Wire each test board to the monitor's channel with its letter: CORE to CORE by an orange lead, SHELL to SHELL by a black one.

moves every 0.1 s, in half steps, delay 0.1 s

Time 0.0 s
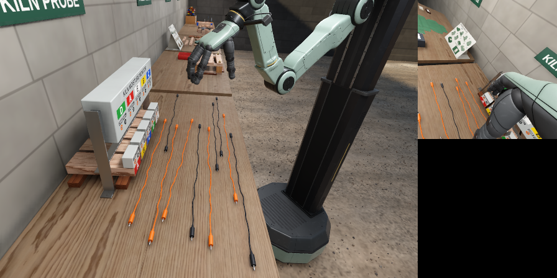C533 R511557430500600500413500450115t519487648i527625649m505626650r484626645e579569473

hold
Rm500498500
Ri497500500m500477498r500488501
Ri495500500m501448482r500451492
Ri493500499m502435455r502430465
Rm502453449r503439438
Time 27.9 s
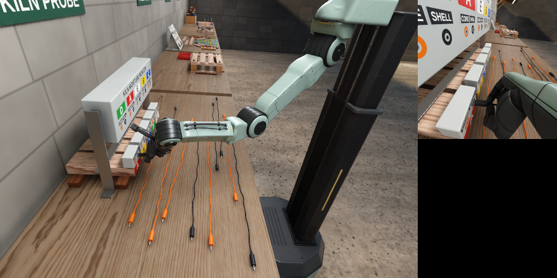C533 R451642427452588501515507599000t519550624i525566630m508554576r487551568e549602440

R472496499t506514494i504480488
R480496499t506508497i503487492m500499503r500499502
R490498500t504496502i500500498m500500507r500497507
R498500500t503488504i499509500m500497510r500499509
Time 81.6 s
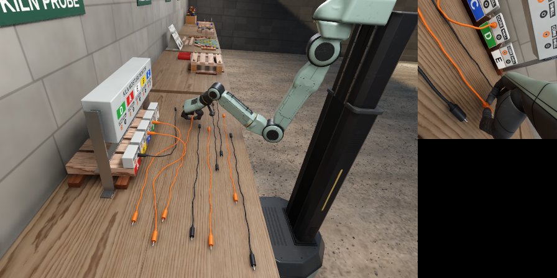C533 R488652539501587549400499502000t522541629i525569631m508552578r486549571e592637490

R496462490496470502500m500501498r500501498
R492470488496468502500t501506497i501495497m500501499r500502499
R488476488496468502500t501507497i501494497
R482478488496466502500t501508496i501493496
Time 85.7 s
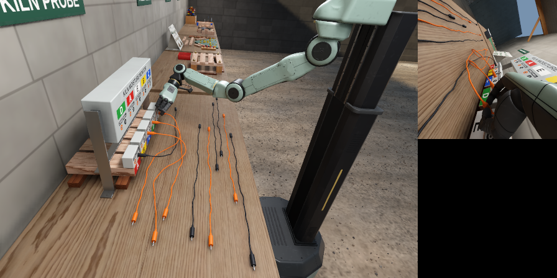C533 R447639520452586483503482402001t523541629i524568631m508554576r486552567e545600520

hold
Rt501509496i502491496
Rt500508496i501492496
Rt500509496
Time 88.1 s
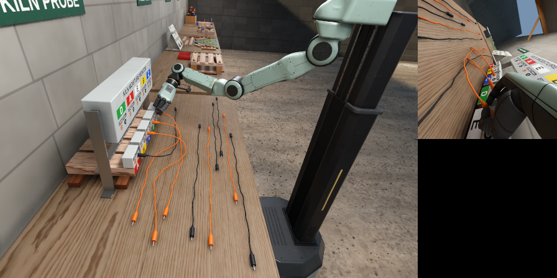C533 R445639520452586483503482402001t524541630i525568630m508554576r486552568e543597521

R492502500t500515492i502488493
Rt500499500i500499500
R492502500i500501500
R496504500
R510506500t500499500i500501500
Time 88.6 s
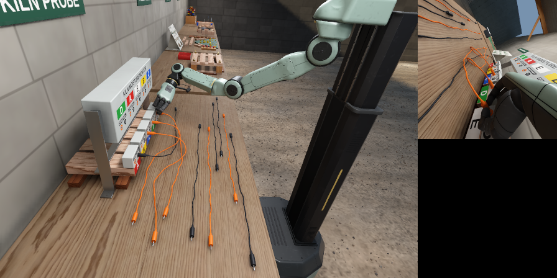C533 R445639520452586483503482402002t524540630i524568630m508554576r486552568e543597521

R526506501t498506497i500497499m500498514r500496512
R532506499t499514493i502489494m500498511r500497509
R528506501t501518491i503485492m500500504r500499503
Rt502514494i502487493m500500496r500500497
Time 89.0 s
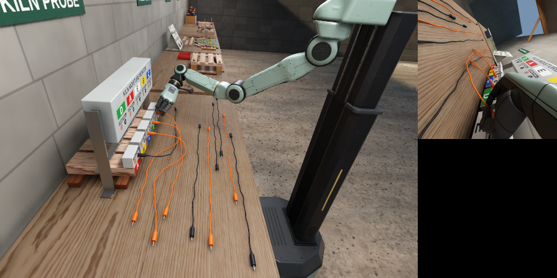C533 R450640520452586483503482402000t522543628i525567630m508552586r487549577e546601520

Rt501509496i501492496r500500497
R500498498t502511495i502491495m500500496r500501497
R498498500t502513494i502488494m500500496r500501497
R494496500r500501497
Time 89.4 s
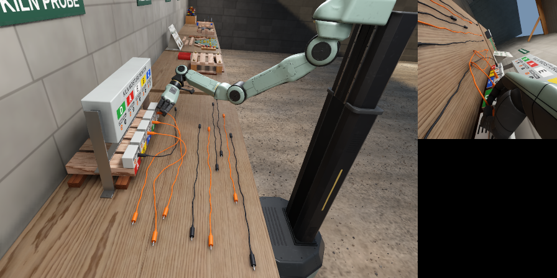C533 R450641520452586483503482402000t522546627i525565629m508552580r486550572e547603520

R490496500t501508496i500492496m500500497r500501497
R486498498t500510496i496492496m500501497r500501497
R482500496t500512494i496490494
R478500495t501515493i500487492m500502499r500501499
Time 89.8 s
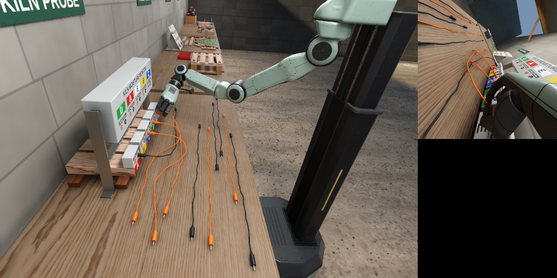C533 R450640521453586483503482402000t523546627i527564629m508553576r486551568e546601520

R474502497t502517492i502485491
R472500497t502519490i504483490
R472498497i504482489
hold
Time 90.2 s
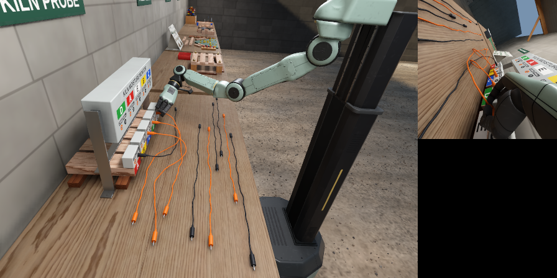C533 R448641520453586482503481402000t524546626i525564629m508554576r486552568e545600520

hold
R480496499i503483490
R488496500t500512494i502490494m500499503r500499502
R494498500t499500500i500502500m500498509r500499506
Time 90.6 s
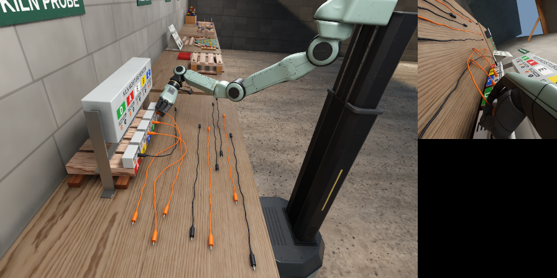C533 R448641520452586483503482402000t524547626i526564628m508554576r486552568e545600520

R500498500t498491502i498511502m499500509r500497510
R502494500t498489503i498513502m499499509r500498509
R504492500t498489503i498512502m500500503r500499506
R506490502t499495501i499504500m500500503r500500503
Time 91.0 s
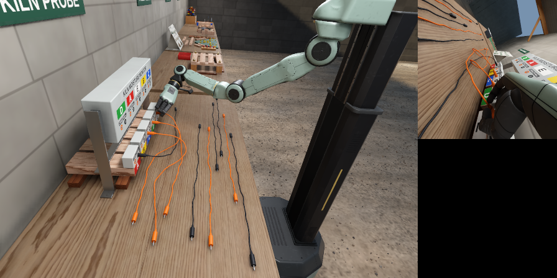C533 R448641520452586483503482402007t522538628i524575630m508553587r487549578e546601520

R508490502t500499500m500500502
R512486500500502498500t500501500i500498500m500500503
R516484498500506498500
R524482499502512500500m500500501
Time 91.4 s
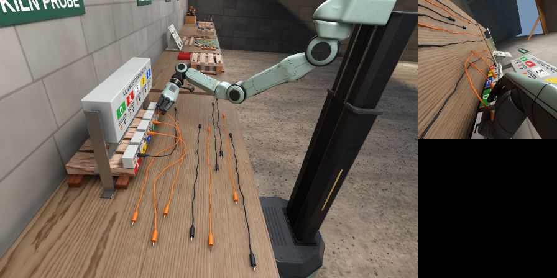C533 R451638521453586484502482402010t522535629i523577630m508552589r487549580e547602520

R534484499502518500500i500501500
R542490497502524498500t500499500i500501500
R546496499502530496500
R548502499502532496500
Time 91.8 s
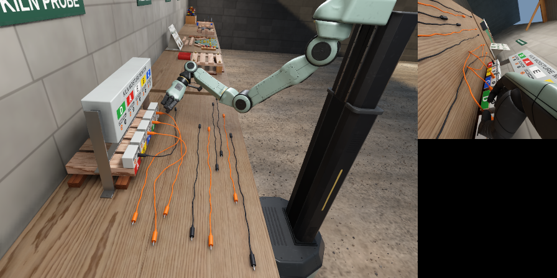C533 R458635521451587493486484402011t522535629i523578631m508553590r487549580e556612517

R548504499504532498500
R550504499504534498500
R552506499504534496500
R552508499504534496500
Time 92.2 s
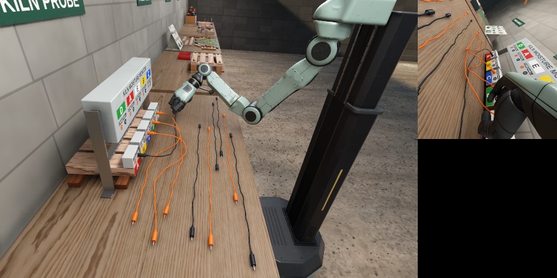C533 R470636522453588508461487409011t522535629i523578631m508553590r487549580e569624510

R550510501504534498500
R550512501504532498500
R548512499502532496500
R546514499504534496500
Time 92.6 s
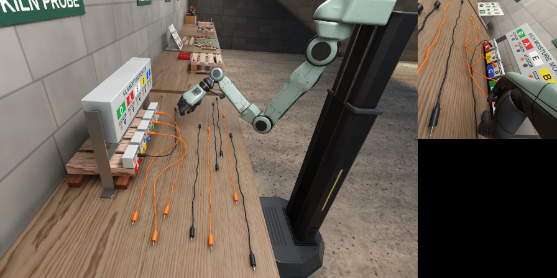C533 R481638522459589522438491422011t522535629i523578631m508553590r487549580e582633502

R542514501504534496500
R540514501504534496500
R538514501504534498500
R534514501504532498500
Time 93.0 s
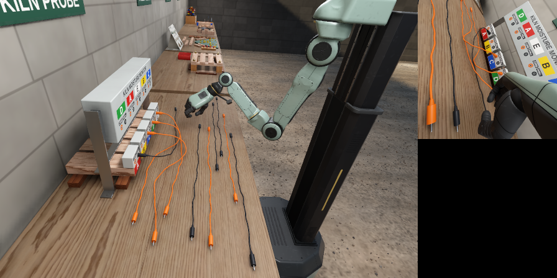C533 R491641523469589534420494441011t522535629i523578631m508553590r487549580e593637494

R528514501504532496500
R524514501504534496500
R518512500504534496500
R514510500504530498500
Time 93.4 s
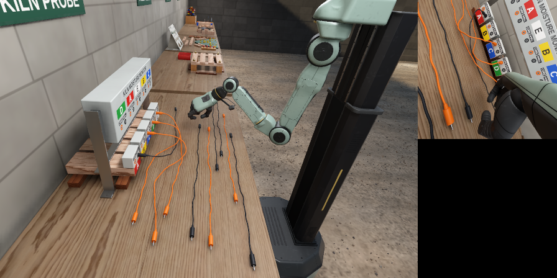C533 R498644524481588543407497463011t522535629i523578631m508553590r487549580e601639489

R510506502504524498500
R506506500502518498500
R502504500502510498500
R500502500502504498500
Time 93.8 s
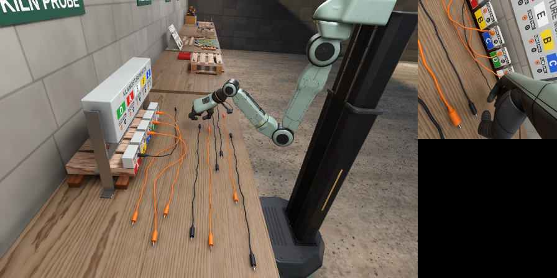C533 R500645524489588547402499480011t522535629i523578631m508553590r487549580e603640486

hold
hold
hold
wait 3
R500518500
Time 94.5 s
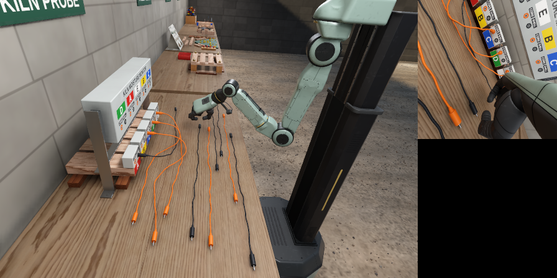C533 R500646524491587548402500480011t522535629i523578631m508553590r487549580e603640486

R498538500
R498548500
R500550500500502502500t500502500i500498500
R500538500t501505500i501495500
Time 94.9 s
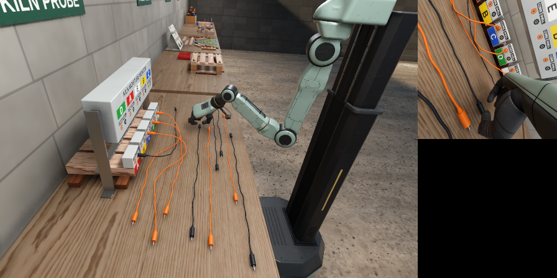C533 R500654524491587548402500481011t522535629i523578631m508553590r487549580e606640485

R500522500
Ri500495500
R502506500i500495500
Rt500501500
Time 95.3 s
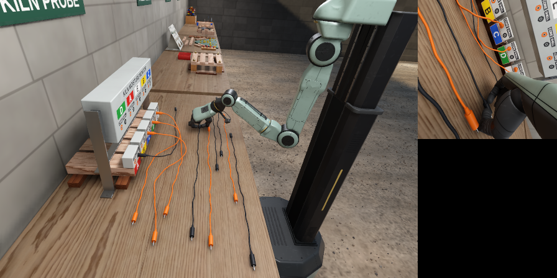C533 R499657524490587548402499481004t523539629i524573630m508552590r487549580e609641484

Rt500501500i501495500
Rt500503500
Rt500501499i500498499
Rt501507496i501494497m500500497r500500497
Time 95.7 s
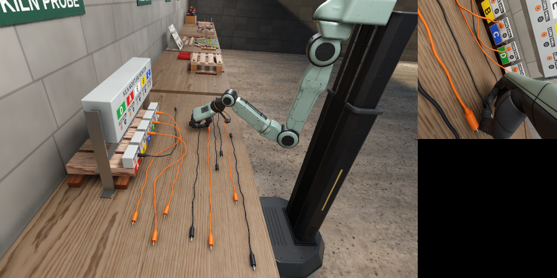C533 R499657524490587548402499481002t522540629i525570630m508553590r487549580e609641484

Rt502512493i502490494m500499496
Rt502512494i502489495r500500496
Rt502513494i502488495m500500496r500500497
R502502500t502512495i502489496m500500496r500500497
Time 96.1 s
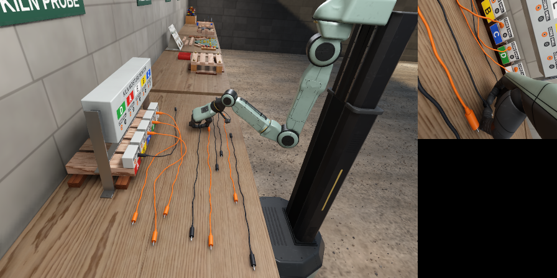C533 R499658524490587548402499481000t522541628i525569629m508552586r487549576e609641484

R502496500t502511495i502490496m500500496r500500497
R500484500500498498500m500500496r500500497
R498468498498496500500t501509495i501492496m500500496r500501497
R498456496498490500500t501506497i500496498m500500496r500501497
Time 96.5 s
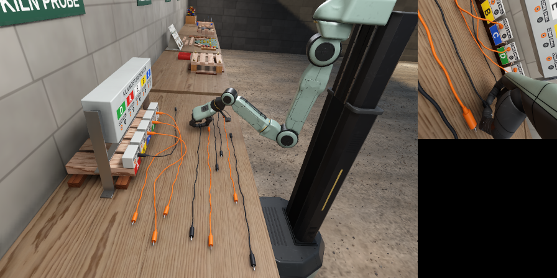C533 R499655524490588547402499480000t522541629i525569630m508552581r487549572e608641485

R496450494498484502500t501504498i500497499m500500497r500501497
R490452490496476502500m500501497r500501497
R486458488494470502500t501506497i501496498
R478462487492468504500i501495497m500502499r500501498
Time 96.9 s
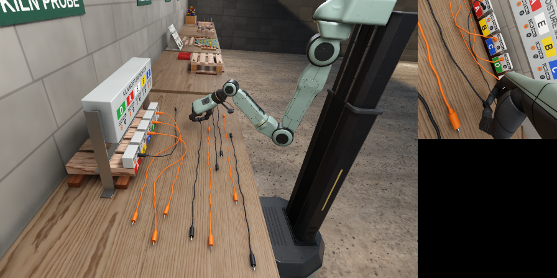C533 R498645522482588543406498466001t522541629i524569630m508553576r486550569e603640487

R470468485492466504500t501508496i501494497r500501499
R464474485492466502500i501493497
R460478487492466502500t501510495i501492496
R454480487492466504500
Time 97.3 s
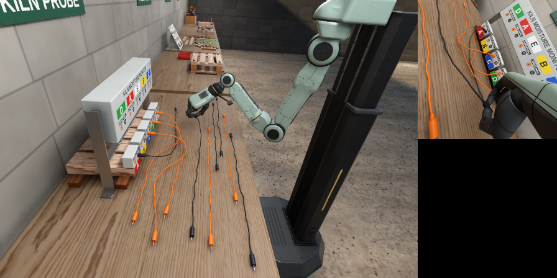C533 R490638518470590532418493443002t522541629i524569630m508554576r486552567e594638492

R450482487492466504500t502511495i502490496
R450488487492466504500
R448492487492466504500i502490495
R448494487494466504500
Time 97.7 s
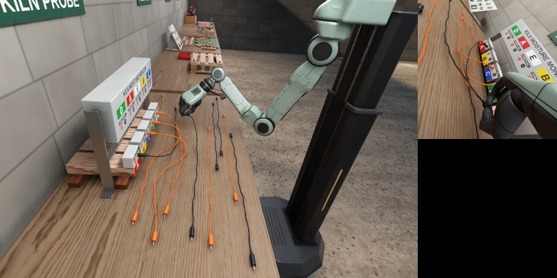C533 R479635515461590518436487424001t522541629i525568631m508554576r486552567e583634499

R448496487494466504500
R450498487492464506500
R452500487492466506500
R456502487492466504500
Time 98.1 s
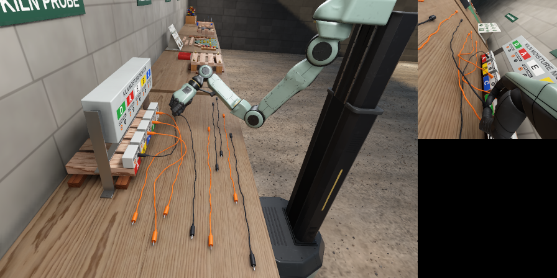C533 R467634511456590502459481411001t522541629i525568631m508554576r486552567e571627505

R460502485492466504500
R466502487494466504500
R472504487494468504500
R474506487494472504500
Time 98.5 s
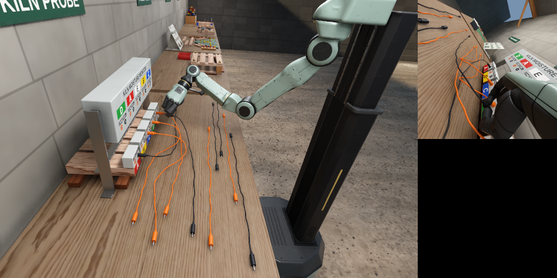C533 R459635507455588485484476404001t522541629i525568631m508554576r486552567e560618510

R476512489496476502500
R474514493498484502500
R476514495498490500500
R482510498
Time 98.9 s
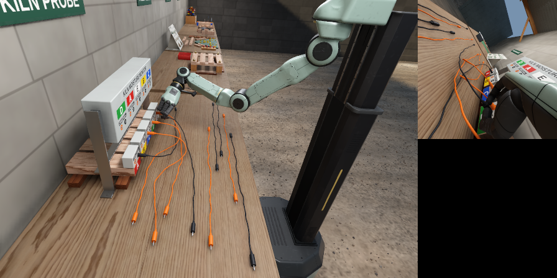C533 R453638505457587475500472404001t522541629i525568631m508554576r486552567e551610513

R486506500
R494504502t502509496i501494497
Rt501506497i500496498m500500499
hold
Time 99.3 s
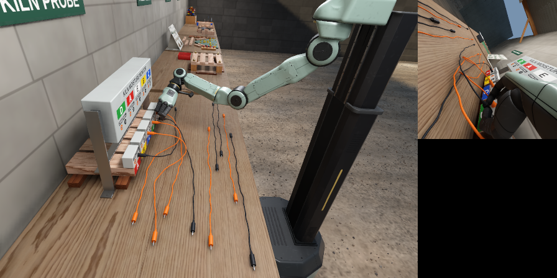C533 R451639505457587474501472404001t522541629i525568631m508554576r486552567e548607514

R500500500
hold
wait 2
R496500498502496504500t502507497i501495497m500500501
R492500498504494506500t502508497i501494497
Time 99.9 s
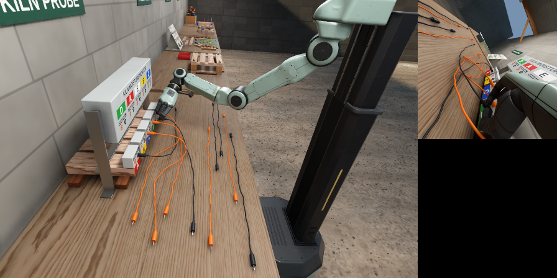C533 R451639505457587475501472404002t522541629i524568631m508554575r486552567e548607514

R492500498
R492500498
R490500500
R488498502
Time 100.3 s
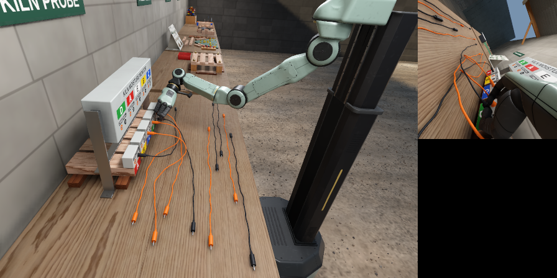C533 R449639504456586475504474404001t523541629i524568630m508554576r486552567e547605514

R490498500
R492500500
R494500500
hold
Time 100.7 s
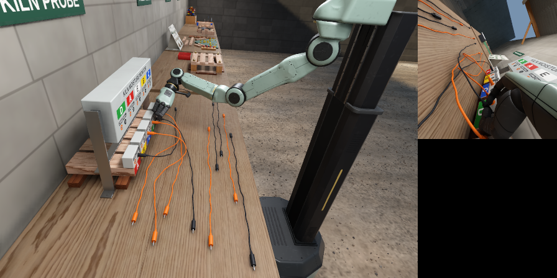C533 R447639504456586475504474404001t523541629i524568631m508554576r486552567e545603514

Rt500509495i501493496
Rt500511494i501491495
Rt500512494i502490495
Rt500513493i502488494
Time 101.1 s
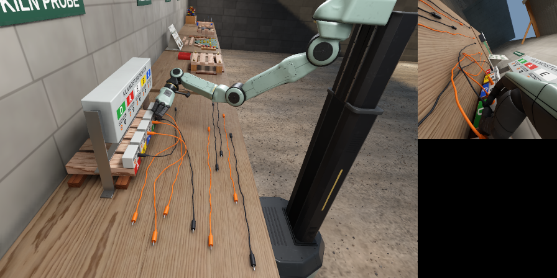C533 R447639504456586475504474404001t524541629i524568631m508554576r486552567e545603514

Rt501517490i503485491
Rt503525485i505478486r500500501
R496498500t503526484i505477485
R496498500500498500500t502527484i503477484
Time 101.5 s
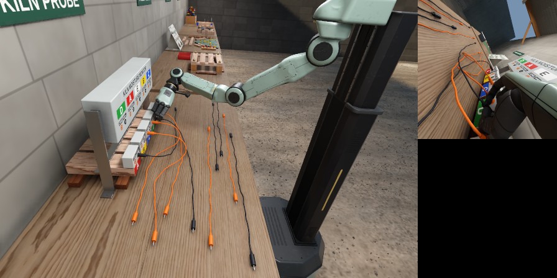C533 R447639505456586475504474404001t524541629i526568631m508554576r486552568e545603514

Rt503527483r500500499
R496498502
hold
R492498500
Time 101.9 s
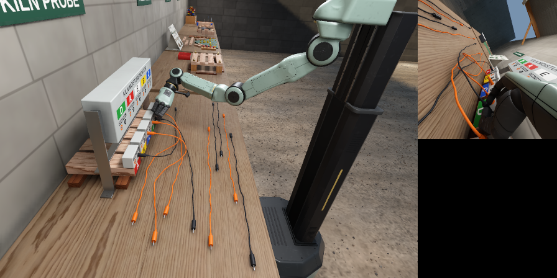C533 R447639504456586474505474404001t524541630i525568631m508554576r486552567e544602514

R490498500
R488498502
R490500502
hold
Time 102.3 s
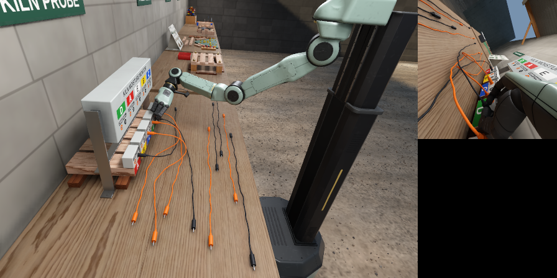C533 R446639504456586474505474404001t525541630i525568631m508554576r486552567e543601514

hold
hold
Rt500515492i502487493
R490500502t499500500i500499500
Rt499499500i501500500
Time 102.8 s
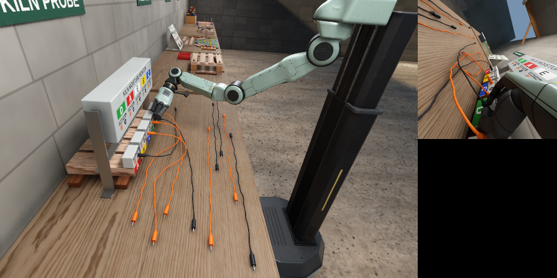C533 R445639504456586474505474404001t525542630i524568631m508554576r486552567e543601515

R496502500i500501500
R512504498t500498500i500501500
R526506499t498505497i500496498m500498513r500497512
R532508499t500514493i502488494m500498511r500497510
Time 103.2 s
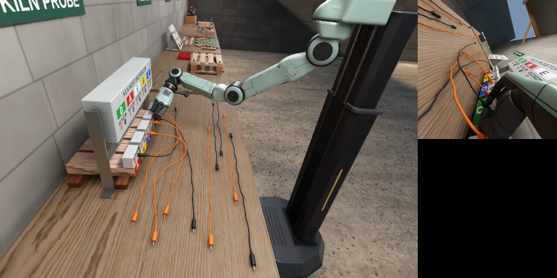C533 R446639504456586475505474404003t524540630i525570631m508554576r486551567e543601514

R528506499t501521489i504482489m500499504r500499505
R516504500500500500500t502518491i503484491m500500496r500500497
R504500500t502517491i503485491m500500496
Rt502518490i503484490m500500496r500501497
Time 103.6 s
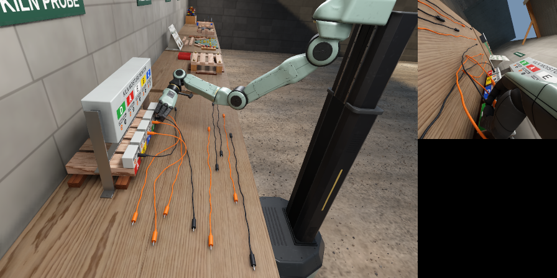C533 R451640504455586475504474403000t523546627i526565629m508552582r487549574e548607513

R500498498t502519490i502483489m500500496r500501497
R494496498r500501497
R488496498m500501497r500501497
R484498498r500501497
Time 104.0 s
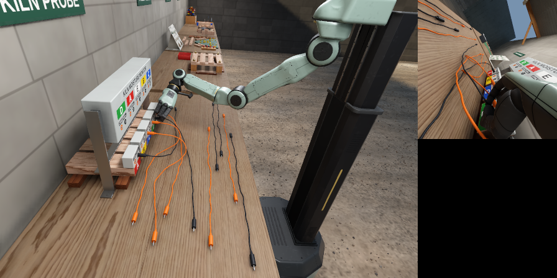C533 R450640504456586475504474404000t523547627i526565629m508552578r487550570e547606514

R480500497
R476500497
R474500497m500501499r500501499
R470500497
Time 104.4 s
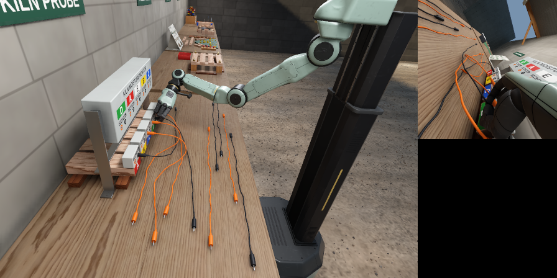C533 R449641504456586475504474404000t524547626i526565629m508553577r487551568e546605514

R468500497
R474498497
hold
hold
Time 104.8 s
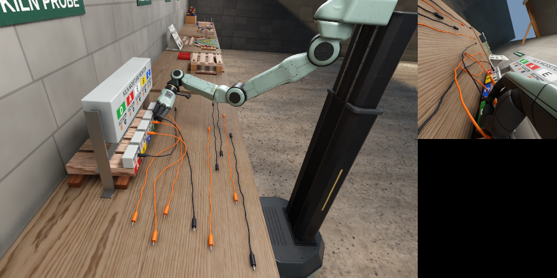C533 R448641504455586474505474404000t525547626i526565628m508554576r486552567e545603514

R482496498t500516493i502485492m500500501r500500501
R488496498t499506498i501495497m500499506r500498505
R494498498t498494502i499507501m500500507r500498506
R500498498t498489503i498512502m500498510r500497509
